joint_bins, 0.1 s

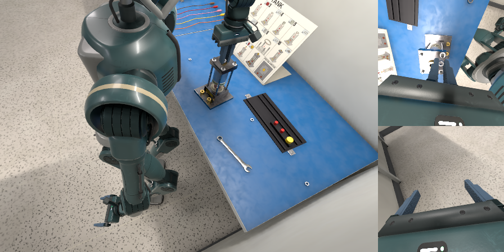R joints 1 24 -114 36 -79 43 -166, -183 -311 478, -82 -1 -57, -1 100 0, 110. L joints 148 29 -121 122 -46 70 6, 318 96 1117, 1 0 -100, -91 -42 -1, 12. Torso joints 407. Base. Camera 165 -491 1568, 6 55 -84, 100 2 9

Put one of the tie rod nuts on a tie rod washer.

128 129 128 129 128 128 129 255 128 126 127 127 128 126 128 19 128 128 128 128
